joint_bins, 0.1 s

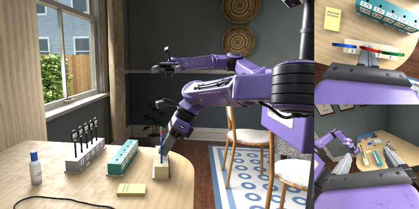R joints 147 64 30 91 40 -74 107, 545 -245 312, 23 97 -7, 97 -23 -1, 94. L joints 109 42 71 113 48 84 53, 546 126 69, 48 1 -87, 3 -100 0, 4. Torso joints 629. Camera 540 876 364, 4 -98 -19, -100 -4 0

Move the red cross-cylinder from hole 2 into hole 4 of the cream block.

128 128 128 128 128 128 128 255 129 128 128 128 129 129 127 0 128
